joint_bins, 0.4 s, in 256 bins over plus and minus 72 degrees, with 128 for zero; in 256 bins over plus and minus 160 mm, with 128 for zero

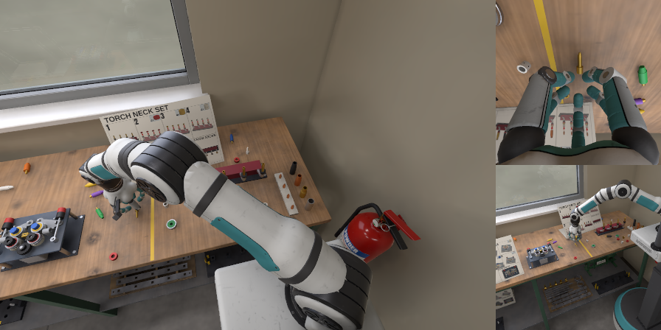R joints -49 58 70 -7 47 17, 527 499 911, 11 0 -99, 80 59 9, 31, tips 0 -23 147, 23 -7 147, 14 19 147, -14 19 146, -22 -7 147. Torso joints 764. Base. Camera 15 173 1702, 59 -14 -80, -23 -97 0

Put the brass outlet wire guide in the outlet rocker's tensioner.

131 133 118 138 139 119 51 128 128 128 128 128 128 128 128 128 128 128 128 128 128 128 128 128 128 128
